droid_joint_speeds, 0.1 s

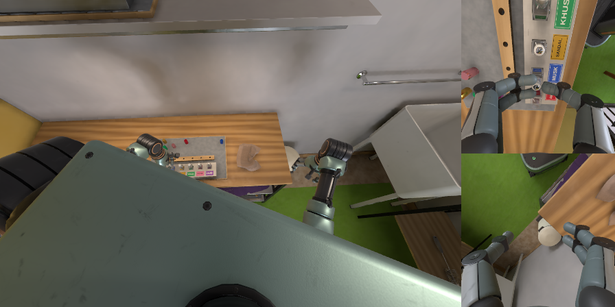R joints 7 -5 95 -5 -102 -72, 453 -206 163, 0 0 -100, 32 95 0, 80, tips 0 -49 146, 12 48 146, -12 48 146. L joints -28 41 101 38 -70 33, 270 428 82, 0 0 -100, -91 -42 0, 6, tips 0 13 129, 12 -10 130, -12 -10 130. Torso joints 923. Base. Head 22 64. Camera 108 24 865, 40 16 -90, 37 -93 0

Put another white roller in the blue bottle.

[0.00, 0.00, 0.00, 0.00, 0.00, 0.00, 0.36, 0.000, 0.000, 0.000, 0.000, 0.000, 0.000, 0.000, 0.000, 0.000, 0.00, 0.00, 0.00, 0.00, 0.00, 0.00, 0.85, 0.000, 0.000, 0.000, 0.000, 0.000, 0.000, 0.000, 0.000, 0.000, 0.000, 0.000, 0.000, 0.00, 0.00, 0.00]
